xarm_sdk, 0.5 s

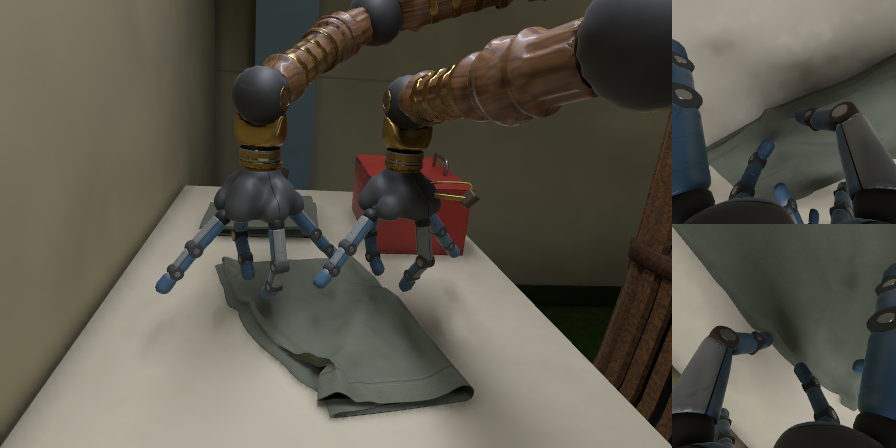R 740 -116 69, 0 0 -100, -31 95 0, 51, tips 0 -35 179, 145 0 159, 0 35 179, -146 0 158. L 515 -111 69, 0 0 -100, -32 95 0, 49, tips 0 34 179, 144 0 159, 0 -35 179, -143 0 160. Base. Camera 838 635 418, -27 -91 -32, -96 26 7
right.set_servo_cartesian([740.2, -116.0, 69.3, 180.0, 0.0, -161.9])
right.set_gripper_position(221)
right.move_thumb(0.0, -35.1, 179.3)
right.move_index(144.7, 0.2, 158.9)
right.move_middle(0.4, 35.2, 178.8)
right.move_ring(-145.7, 0.1, 157.6)
left.set_servo_cartesian([515.0, -111.0, 69.1, -180.0, -0.2, -161.4])
left.set_gripper_position(215)
left.move_thumb(0.0, 34.5, 178.7)
left.move_index(144.0, 0.0, 159.4)
left.move_middle(-0.4, -34.6, 179.0)
left.move_ring(-143.1, 0.0, 160.2)
base.move(0.0, 0.0, 0.0)

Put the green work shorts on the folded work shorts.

right.set_servo_cartesian([737.7, -116.2, 32.7, 180.0, 0.0, -161.9])
right.set_gripper_position(224)
right.move_thumb(0.0, -35.2, 178.5)
right.move_index(146.4, 0.2, 157.6)
right.move_middle(0.4, 35.5, 178.9)
right.move_ring(-146.0, 0.1, 157.3)
left.set_servo_cartesian([517.9, -111.5, 32.5, -180.0, -0.2, -161.5])
left.move_thumb(0.0, 34.4, 178.7)
left.move_index(146.6, 0.0, 156.9)
left.move_middle(-0.5, -35.3, 179.1)
left.move_ring(-147.3, 0.0, 156.0)
